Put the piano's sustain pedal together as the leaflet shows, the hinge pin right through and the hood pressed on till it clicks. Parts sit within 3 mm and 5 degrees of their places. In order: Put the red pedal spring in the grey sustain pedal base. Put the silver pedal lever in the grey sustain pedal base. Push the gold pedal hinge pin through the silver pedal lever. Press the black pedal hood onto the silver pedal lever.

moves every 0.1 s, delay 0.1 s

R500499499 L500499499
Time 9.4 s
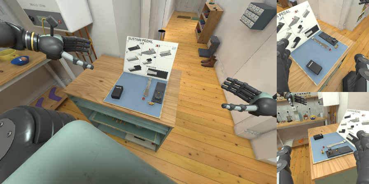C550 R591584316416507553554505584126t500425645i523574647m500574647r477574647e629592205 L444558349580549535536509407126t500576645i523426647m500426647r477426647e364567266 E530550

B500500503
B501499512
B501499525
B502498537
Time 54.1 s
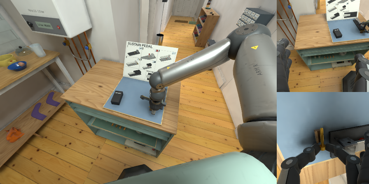C549 R525645343510597523540475588007t500486644i523584642m500511646r477584643e578533327 L379558283536549579588509454126t500576645i523426647m500426647r477426647e374567167 E489548

R495479505498527501500i500497501
R494481508498534501500i500497502r500497501
R494486509498538502500e484496502
R495490508499539502500i500497501r500495502
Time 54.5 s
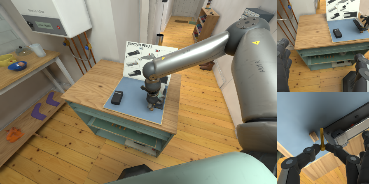C549 R523639346517598514575478562007t500486644i523582644m500511646r477582643e572529327 L379558283536549579588509454126t500576645i523426647m500426647r477426647e374567167 E489548

R495492508499538502500i500499500r500495502e485497502
R495494508499538502500e486495501
R495496508500539503500i500498500e491501502
R496497508501538503500
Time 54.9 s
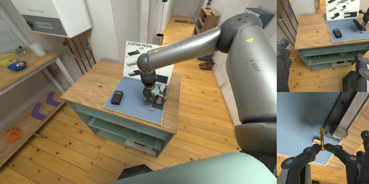C549 R520636350519598502598481510007t500486644i523580644m500511646r477578645e568529328 L379558283536549579588509454126t500576645i523426647m500426647r477426647e374567167 E489548

R497498508501538503500e497502501
R497500508501538503500e495502501
R496500508501538503500e499507502
R496501507501539503500
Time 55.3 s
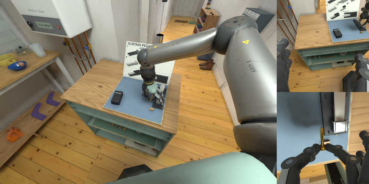C549 R518636354513599492584485447007t500486644i523578645m500511646r477578645e567531329 L379558283536549579588509454126t500576645i523426647m500426647r477426647e374567167 E489548

R497502508502539502500
R497503507502538502500
R497504507502538502500
R498506507502538502500e504504500
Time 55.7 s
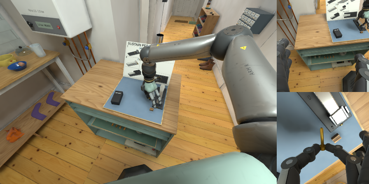C549 R516638357506599489547488413007t500486644i523578645m500511646r477578645e570537330 L379558283536549579588509454126t500576645i523426647m500426647r477426647e374567167 E489548

R499508506503539501500e504503500
R499508506503538501500e505511501
R500511505502535501500e507515501
R502512504502530501500
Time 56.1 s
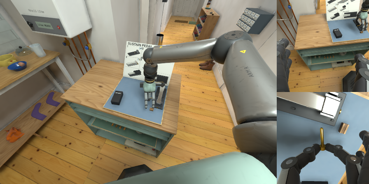C549 R515643360499600492487492401007t500486644i523578645m500511646r477578645e573540330 L379558283536549579588509454126t500576645i523426647m500426647r477426647e374567167 E489548

R504513502502522500500
R505513500501514500500
R504509499501507500500
hold
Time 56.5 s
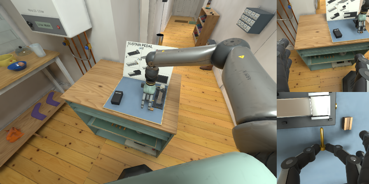C549 R516647361498600494469493405007t500486644i523578645m500511646r477578645e575545330 L379558283536549579588509454126t500576645i523426647m500426647r477426647e374567167 E489548

hold
hold
R503499499
R505498499500499502500
R506498498500498502500
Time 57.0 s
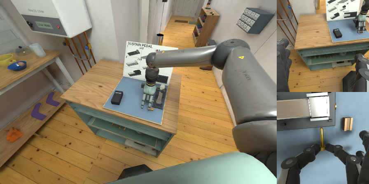C549 R517647361497600494469493405007t500486644i523578645m500511646r477578645e577545329 L379558283536549579588509454126t500576645i523426647m500426647r477426647e374567167 E489548

R507499498
R506499497501499501500
R506499497
R506499498500500500500
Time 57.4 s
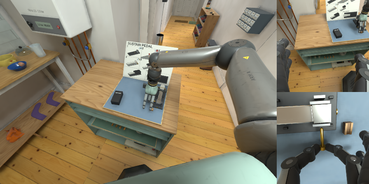C549 R519647360496600494471493404007t500486644i523578645m500511646r477578645e580545328 L379558283536549579588509454126t500576645i523426647m500426647r477426647e374567167 E489548

R506500498
R506500497
R507500497
R507499497
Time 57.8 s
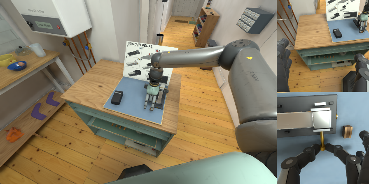C549 R521647359496600494471493405007t500486644i523578645m500511646r477578645e582545328 L379558283536549579588509454126t500576645i523426647m500426647r477426647e374567167 E489548

R506499498
R506499498
R506500497
R506500497
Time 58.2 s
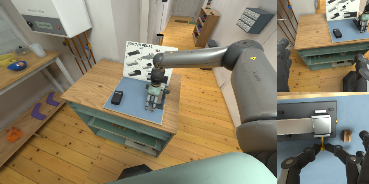C549 R523647359496600494471493405007t500486644i523578645m500511646r477578645e584545327 L379558283536549579588509454126t500576645i523426647m500426647r477426647e374567167 E489548

R507499498
R507499498
R506500497
R506500497
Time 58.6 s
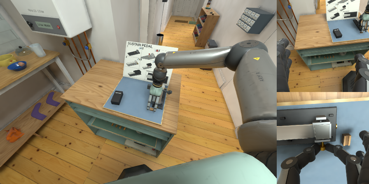C549 R526647358496600494471493405007t500486644i523578645m500511646r477578645e586545326 L379558283536549579588509454126t500576645i523426647m500426647r477426647e374567167 E489548

R506499498
R505499498
hold
hold
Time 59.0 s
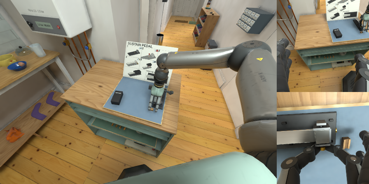C549 R528647357496600494471493405007t500486644i523578645m500511646r477578645e588545326 L379558283536549579588509454126t500576645i523426647m500426647r477426647e374567167 E489548

hold
Rt500506498m500491497
Rt500499500m500499500
Rm500501500
Rt500499500
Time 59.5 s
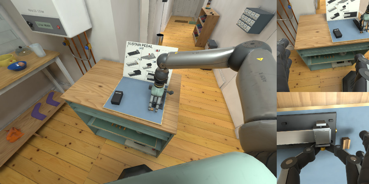C549 R528647357496600494471493405010t500485645i523578645m500512647r477578645e588545326 L379558283536549579588509454126t500576645i523426647m500426647r477426647e374567167 E489548

Rt500499500m500501500
Rt500499500i500502499m500501500r500502499
Rt500496500i500503499m500505500r500503499
Rt500496499
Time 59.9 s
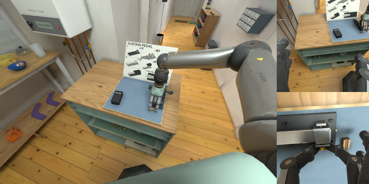C549 R528647357496600494471493405013t500484645i523579644m500514647r477579644e588545326 L379558283536549579588509454126t500576645i523426647m500426647r477426647e374567167 E489548

Rt500497500i500506497m500503500r500506497
Ri500512493r500513493
R498499501i500516490r500515491
R493499503i500515490m500501500r500514490
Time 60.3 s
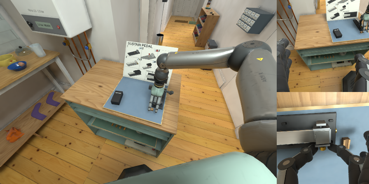C549 R527647358496600494471493405019t500481645i523590638m500517647r477591639e587545326 L379558283536549579588509454126t500576645i523426647m500426647r477426647e374567167 E489548

R493500507i500512492r500510492
R499500511r500508494
R505500510i500504497
R507500504
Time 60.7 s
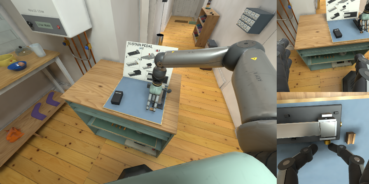C549 R526647362496600494471493405020t500481645i523602630m500518647r477602630e584545327 L379558283536549579588509454126t500576645i523426647m500426647r477426647e374567167 E489548

R507500499i500501499r500501499
R506499497
R505499498
hold
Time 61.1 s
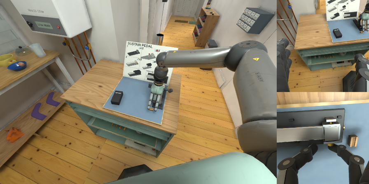C549 R528647362496600494471493405020t500481645i523602629m500518647r477602629e586545327 L379558283536549579588509454126t500576645i523426647m500426647r477426647e374567167 E489548

hold
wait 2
Li500498499r500498499
Li500491496r500491496
Rm500499499 Li500483491r500483491
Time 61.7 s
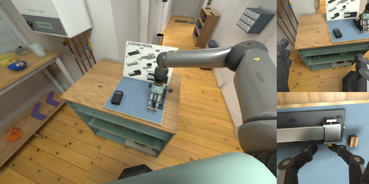C549 R528647362496600494471493405020t500481645i523602629m500518647r477602629e586545326 L379558283536549579588509454126t500576645i523422645m500426647r477422645e374567167 E489548

Li500481489r500481489
Li500480487r500480487
Rm500499500 Li500485490r500485490
hold
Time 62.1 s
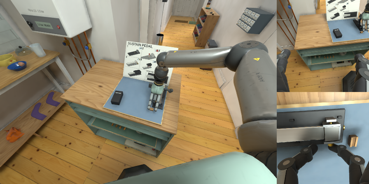C549 R528647362496600494471493405020t500481645i523602629m500518646r477602629e586545326 L379558283536549579588509454126t500576645i523401632m500426647r477401632e374567167 E489548

hold
Li500499499r500499499
R500498499 L505502502500503500500t500496500m500504500
R496494501 L511509508499507500500t500493500m500507500
R493487502e492491502 L518516516499512500500t500490500m500510500
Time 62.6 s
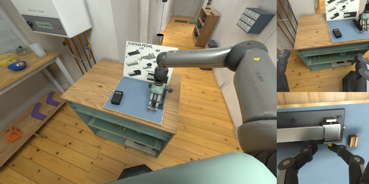C549 R527647362496600494471493405020t500481645i523602629m500518647r477602629e585545327 L380559284539549578587509451126t500574645i523399631m500428647r477399631e372567169 E489548

R493479502e492486501 L524522522498516500500t500489500m500510500
R497475501500508500500 L528527525498518501500t500490500m500511500
R502475498500521500500 L532529528498520501500t500492500m500511500
R508477496500531500500e513488493 L535530529498518501500t500494500m500511500
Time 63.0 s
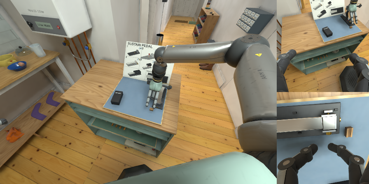C549 R525637362495600495457493410020t500481645i523602629m500518647r477602629e586540326 L393572296559552562569507428100t500561646i523399631m500443647r477399631e365561179 E489548

R513481495500535500500e514487492 L536531530498516501500t500495500m500511500
R516484494499536499500e514490492 L535531529498513501500t500494499m500504500
R518486493498537498500e512489492 L535531530498509501500t500493499m500504500
R520488492497536498500e511489492 L534530530498505501500t500492499m500503500
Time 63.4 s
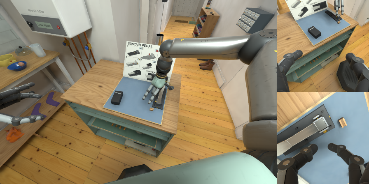C549 R531629360495600497416494445020t500481645i523602629m500518647r477602629e592534322 L408586309569555547553505415086t500555645i523399631m500451647r477399631e356556197 E489548

R523489491496536498500e512488491 L534531529498501501500t500501500m500506500
R526490490494536498500e513493491 L535531529499497502500t500490501i500501501m500522498r500501501
R528491490492536498500e513495491 L535531529499494502500t500501500i500499498m500501500r500499498
R530493490489535500500e514495490 L534531529498490501500t500496500m500496500
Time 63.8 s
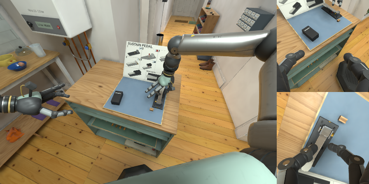C549 R542625356495599490400495497020t500481645i523602629m500518647r477602629e599531317 L423601323568558546554504416067t500549646i523400631m500465646r477400631e353553215 E489548

R531493490487534501500 L534531529498486501500t500497499m500491500
R526495491489527502500 L528525523499487501500t500498500i500496496m500494500r500496496
R516498493493516502500 L517514513500491501500t500499500i500496496r500496496
R509498496496509501500 L508506506500494501500i500496496r500496496
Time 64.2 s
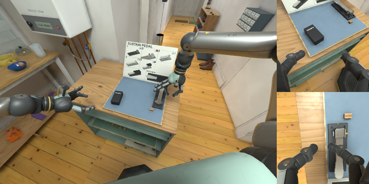C549 R551624353487597479407495536020t500481645i523602629m500518647r477602629e606532312 L433612332560560554566502425075t500548645i523401633m500455647r477401633e353554228 E489548

R506498496497506501500 L505504504500495500500
R506498496497506501500 L505505505500495500500
R507499497497506501500 L507506505500495500500
R507499498497506502500e501497498 L508506506500496500500i500496496r500496496
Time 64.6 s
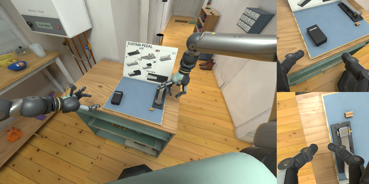C549 R555623352483595475411496546020t500481645i523602629m500518647r477602629e609533311 L437615335555560558572502430076t500548645i523402633m500454647r477402633e353555233 E489548

R507499497496506502500 L507506506500496500500
R507498497497506501500 L508505505500496501500e502515510
R507499496497506501500 L507505504500496501500e503525508
R507499496497506502500e503500497 L507507504500496500500i500496496r500496496e505532507
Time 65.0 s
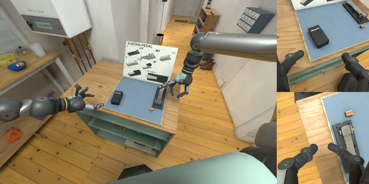C549 R557623351478594472416497555020t500481645i523602629m500518647r477602629e610533309 L440618338551561561576502435076t500548645i523402633m500454647r477402633e354561237 E489548

R508499496496506503500 L507506506500495500500e507538507
R508498497496507503500 L507507506500495500500e510541507
R508499497496507503500 L507507506500494501500e512540508
R508499497497506503500 L507506506500494501500i500496496r500496496e513536509
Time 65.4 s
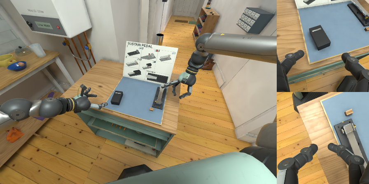C549 R560622350472591470422497562020t500481645i523602629m500518647r477602629e613534307 L442621341547561564580502440076t500548645i523402633m500454647r477402633e358577239 E489548

R508499496497506503500 L508506506500495500500e514534508
R508499495496507503500 L507507506500494500500e515533508
R508499496496507503500 L507507506500494500500e516530508
R508499496496507503500 L508507506500494500500e517529508
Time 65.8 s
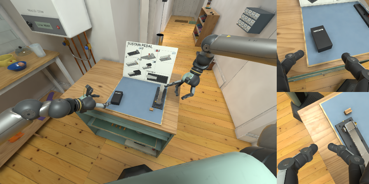C549 R564622348464588468429497571020t500481645i523602629m500518647r477602629e616536304 L446624345540562568585501448076t500548645i523403634m500454647r477403634e364591242 E489548

R515499494493513508500 L514514514499489500500i500496496r500496496e530542516
R527500490488521514500 L523524523499482500500e550559523
R535501488486525519500 L527526525499481500500e558559519
R536501487487525523500 L524523522499484500500e554548510
